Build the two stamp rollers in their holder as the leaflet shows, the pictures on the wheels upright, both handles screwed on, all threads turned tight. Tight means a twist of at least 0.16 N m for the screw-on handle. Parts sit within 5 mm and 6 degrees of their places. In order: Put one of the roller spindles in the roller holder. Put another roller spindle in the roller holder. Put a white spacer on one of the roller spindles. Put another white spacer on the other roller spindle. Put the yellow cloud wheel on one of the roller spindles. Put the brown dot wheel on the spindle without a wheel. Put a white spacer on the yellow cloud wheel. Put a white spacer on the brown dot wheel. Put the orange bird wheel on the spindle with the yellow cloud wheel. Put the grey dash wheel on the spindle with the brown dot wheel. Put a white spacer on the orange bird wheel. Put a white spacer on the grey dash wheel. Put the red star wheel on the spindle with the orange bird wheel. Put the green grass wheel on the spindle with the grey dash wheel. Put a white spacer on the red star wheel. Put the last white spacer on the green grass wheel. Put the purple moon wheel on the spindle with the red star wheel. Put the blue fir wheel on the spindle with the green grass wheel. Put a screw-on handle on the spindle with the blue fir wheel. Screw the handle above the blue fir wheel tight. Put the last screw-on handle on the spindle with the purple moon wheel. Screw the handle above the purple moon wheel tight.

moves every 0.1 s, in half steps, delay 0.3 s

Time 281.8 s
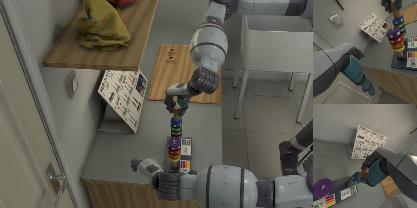C543 R509747507499600504431497572019t521537653i534577654m509576654e561669592 L480773437485597521558526423119t522514652i530370654m506370654e610709385

Rt500496500i500505500m500505500
Rt500492500i500508500m500511500
Rt500494500i500506500m500509500
Rt500497500m500505500
Ri499501500
Rm500499500
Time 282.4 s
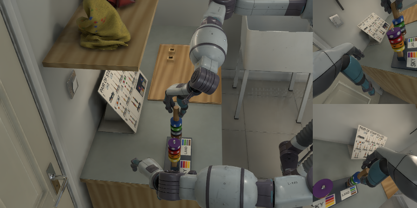C543 R509748507499600504431497572030t521532653i534583654m509582655e561669592 L480773437485597521558526423119t522514652i530370654m506370654e610709385

R501502502497490499500
R501502502497468497500e503486538
R499502503495438493500
R499500503494406490500e513478599
R500500504493390488500
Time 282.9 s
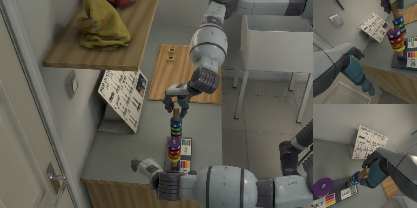C543 R509748507499600503427497569037t521529653i533587654m509587655e561669593 L480773437485597521558526423119t522514652i530370654m506370654e610709385

R498496505495390487500e519492605
R499500503497396488500e519494583
R497498497498408490500e515486557
R497498497498418490500
R498500496500422489500e507510527
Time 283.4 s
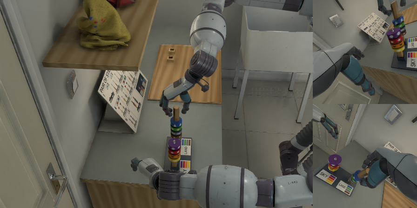C543 R509748508507600504401507493037t521529653i533587654m509587655e564665614 L480773437485597521558526423119t522514652i530370654m506370654e610709385

R499500498501424491500
R497498499501424493500
R499502498503424492500
R498500496506422493500
R501500493507420495500e491554469
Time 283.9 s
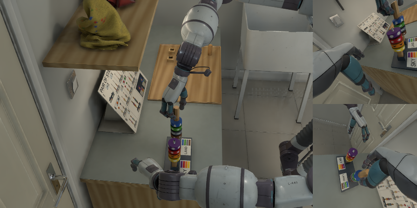C543 R509747507509599512431515430037t521529653i533587654m509587655e566665622 L480772437485597521558526423119t522514652i530370654m506370654e610709385

R501500493509416496500e489560459
R504502494509410496500
R506502498512404497500
R506498498513398501500e489508427
R508498499513388505500
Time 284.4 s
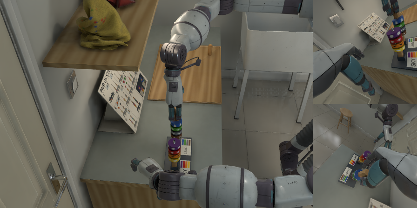C543 R508747507500597523493523403037t521529653i533587654m509587655e565677617 L480773437485597521558526423119t522514652i530370654m506370654e610709385

R509500501511382506500e491492430
R510504502509378505500e493492440
R504500505506378504500e495486450
R503500507505378502500
R499500509504378500500e498486468
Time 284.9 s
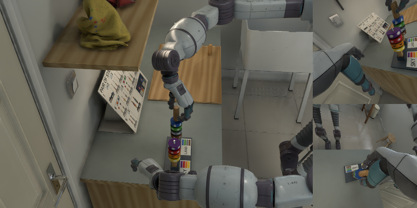C543 R509748507474595519573532440037t521529653i533587654m509587655e562681602 L480773437485597521558526423119t522514652i530370654m506370654e610709385

R499500509504378500500e498482479
R499498507503388501500e497478488
R500500504502410499500
R499500503502438499500
R499500503503470501500
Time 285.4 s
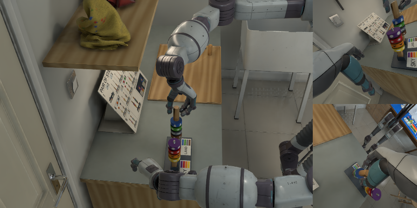C543 R509748508468594486587535536037t521529653i533587654m509587655e561678594 L480773437485597521558526423119t522514652i530370654m506370654e610709385

hold
hold
hold
hold
Rt500503500i500498500m500497500
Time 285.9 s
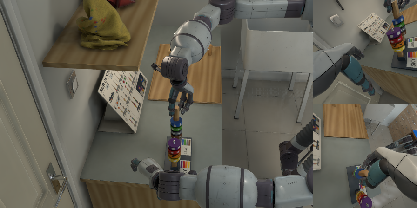C543 R509748508475594476568534565037t521529653i533587654m509587655e561676594 L480773437485597521558526423119t522514652i530370654m506370654e610709385

Rt500505500i500496500m500495500
Rt500505500m500495500
Rt500505500i500496500m500495500
Rt500504500i500496500m500495500
Rt500504500i500496500m500495500
Rt500499500i500496501m500499500
Rt500502499i500501500m500498499
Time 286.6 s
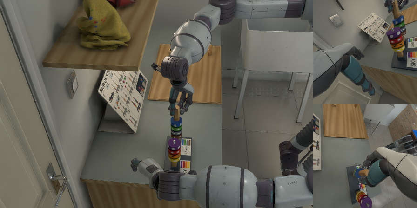C543 R509748508475594476568534565026t521535653i533582654m509581655e561676594 L480773437485597521558526423119t522514652i530370654m506370654e610709385

Rt501508498i500499499m500496498
Rt501513497i500497498m500495498
hold
Rm500494498
Rm500493498
hold
Ri499496499
Rt501511497m499493497
R499502498500508500500
R499502498500530500500t501512497m499492497
R500502496498558501500m500492497e500508500
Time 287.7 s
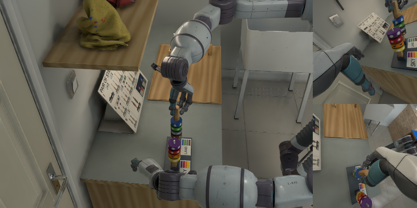C543 R509748508476594477568534565023t522536653i534579654m509580655e561676594 L480773437485597521558526423119t522514652i530370654m506370654e610709385

R502502495499588503500t501513497i499495499
R503500492501610502500t501514497e500514506
R501502491500618500500
R498502490498620501500e503510523
R497502493498620501500m500491497e503506533
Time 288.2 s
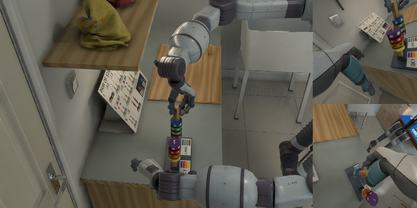C543 R509748507468594487587534536023t522536653i534579654m509579655e561678593 L480773437485597521558526423119t522514652i530370654m506370654e610709385

R494502496498620501500e503500540
R492502497498618501500
R492502497499614503500e504492546
R493502499499610503500
R493502499499606503500e505478543
